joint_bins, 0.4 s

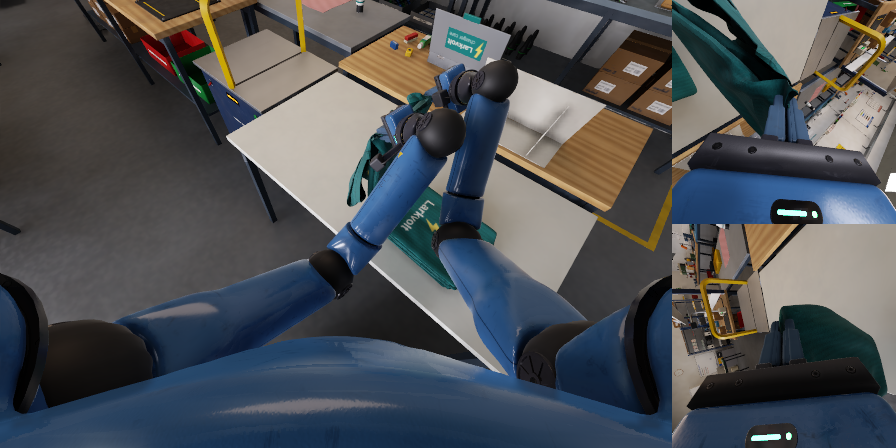R joints 10 40 98 18 -88 -126, 746 -260 423, 77 19 -60, -47 -48 -74, 6. L joints -48 43 93 -46 -102 -32, 598 -118 423, 75 23 -62, 47 48 74, 7. Torso joints 736. Base. Head 0 60. Camera 96 -1 846, 50 0 -86, 0 -100 0

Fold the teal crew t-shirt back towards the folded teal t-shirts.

128 128 129 128 128 128 11 128 128 128 127 128 128 16 128 128 128 128 128 128
